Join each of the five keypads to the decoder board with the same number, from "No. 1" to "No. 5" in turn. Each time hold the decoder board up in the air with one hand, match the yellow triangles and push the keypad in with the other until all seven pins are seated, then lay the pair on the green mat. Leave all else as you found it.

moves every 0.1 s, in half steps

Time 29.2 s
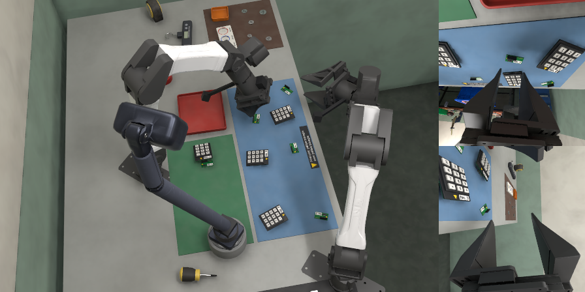C556 R540805504429519568483402509065 L501819494540592495510501599036

L517528509504502492500
L514542505
L508546502502504494500
L504538500500504496500
L504528500
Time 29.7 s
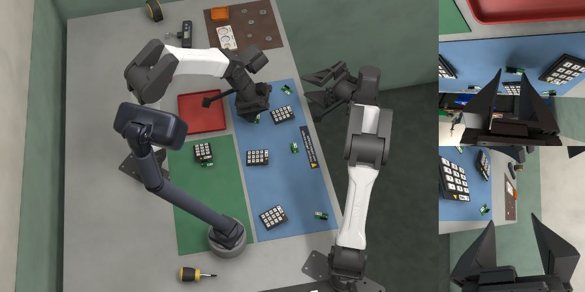C556 R540805504429519568483402509065 L500826493540591495511501599036

hold
hold
hold
hold
R498496498500498502460 L504502500500502498464
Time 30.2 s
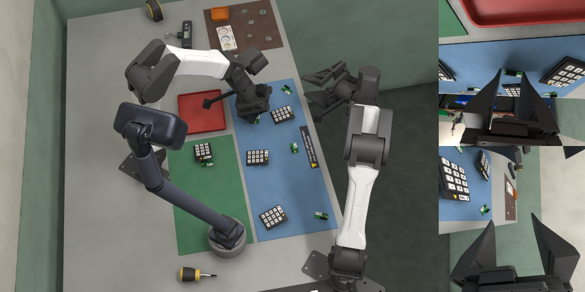C556 R540805504429519568483402509065 L501828493541591495511500599036

R498496498500498502460
R498496498500500502460
R500496498500500502477
hold
R500496500
R496496500502498500500 L500498496498504500500
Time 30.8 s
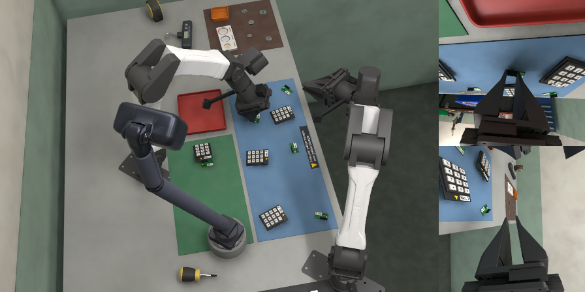C556 R539805504429519568484402510015 L501828493541591495511500599018

R480496499502496500500 L485482479492520504500
R458496496502490498500 L470462464484538507500
R421496493502484496500 L472430472480558497500
R389494487504478496500 L483408491479570483500
R375496481502474496500 L495402518484566473500
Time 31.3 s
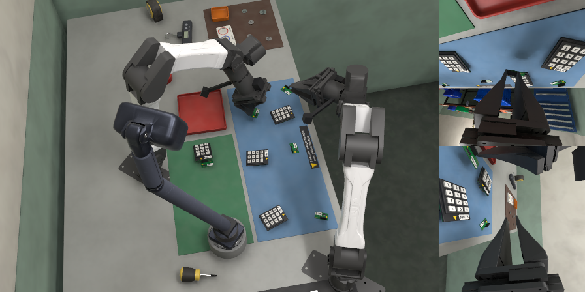C556 R528805502423519562482402507015 L499818494542589483531504595018

R378496477502476496500 L504408534490558469500
R407496481502482498500 L502434528492544474500
R435498484502488498500 L499456518493530480500
R465498492502494498500 L498476504493520488500
L498488496
